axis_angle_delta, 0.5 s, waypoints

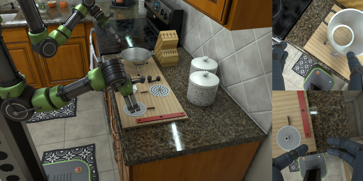R 508 -190 1065, 36 -2 -93, -7 -100 0, 36, tips 0 -27 129, 12 26 131, -12 26 131. L 477 419 1124, 36 22 -91, 52 -85 0, 126, tips 0 75 145, 12 -74 147, -12 -74 147. Base. Camera 373 -894 1659, 16 80 -58, 98 -19 0

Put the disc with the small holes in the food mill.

right position: 0.0 0.1 0.0; rotation: 1.00 -0.03 0.06 0.1; gripper: 3.6; thumb: 0.0 0.0 0.0; index: 0.0 0.0 0.0; middle: 0.0 0.0 0.0
left position: 0.0 0.1 0.0
base: 2.6 10.5 3.8
